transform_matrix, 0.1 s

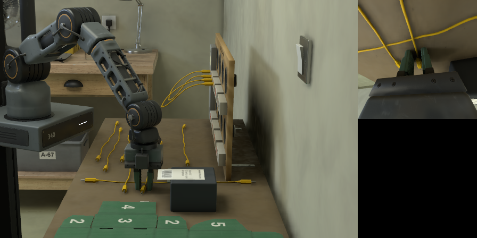R 575 -179 13, 0 -1 -100, 94 34 0, 20. Base. Camera 1282 -1488 568, -41 88 -25, 91 42 1
matrix: -0.344 0.939 0.002 0.575 0.939 0.344 -0.005 -0.179 -0.006 0.000 -1.000 0.013; gripper: 0.020
base: 0.000 0.000 0.000

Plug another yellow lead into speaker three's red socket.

matrix: -0.361 0.933 0.002 0.576 0.933 0.361 -0.005 -0.183 -0.005 0.000 -1.000 0.013
